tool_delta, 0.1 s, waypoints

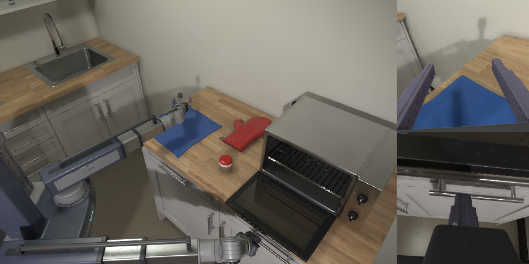R 175 1024 549, 48 72 50, 72 0 -69, 0. L -137 911 1348, 2 24 97, 100 0 -2, 80. Camera 1905, -3 65 76, 100 5 0

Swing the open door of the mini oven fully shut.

R512499510498498501501 L500500500500500500500
